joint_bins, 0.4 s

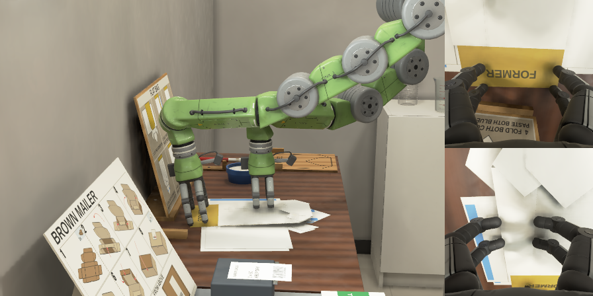R joints -31 -4 48 53 43 -124 -21, 447 23 8, -5 -3 -100, -10 100 -2, 43, tips 18 -31 131, 18 28 130, -18 28 130, -18 -30 131. L joints -8 51 -3 37 143 118 64, 606 115 18, -20 -2 -98, -11 99 0, 104, tips 18 60 147, 18 -60 147, -18 -61 147, -18 61 146. Torso joints 737. Base. Camera 359 1881 617, 10 -97 -24, -99 -10 0

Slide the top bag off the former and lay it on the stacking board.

116 87 142 164 138 112 149 57 128 128 128 128 128 128 128 128 128 128 128 128 128 128 128 128 128 128 128 211 128 128 128 128 128 128 128 128 128 128 128 128 128 128 128 128
